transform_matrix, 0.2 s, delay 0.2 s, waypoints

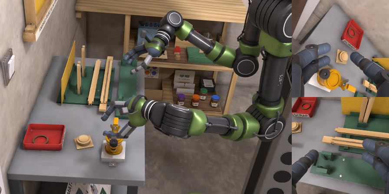R 508 -82 182, 70 32 -64, 41 -91 0, 70, tips 0 -44 146, 12 43 146, -12 42 147. L 502 314 191, 77 -3 -64, 44 -70 56, 31, tips 0 25 146, 12 -23 146, -12 -23 147. Base. Camera 301 1189 920, 9 -82 -57, -98 -16 8
right matrix: 0.583 0.414 0.699 0.508 0.265 -0.910 0.319 -0.082 0.768 -0.001 -0.640 0.182; gripper: 0.070; thumb: 0.000 -0.044 0.146; index: 0.012 0.043 0.146; middle: -0.012 0.042 0.147
left matrix: 0.462 0.444 0.767 0.502 0.714 -0.699 -0.025 0.314 0.526 0.560 -0.641 0.191; gripper: 0.031; thumb: 0.000 0.025 0.146; index: 0.012 -0.023 0.146; middle: -0.012 -0.023 0.147
base: 0.000 0.000 0.000

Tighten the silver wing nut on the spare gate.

done
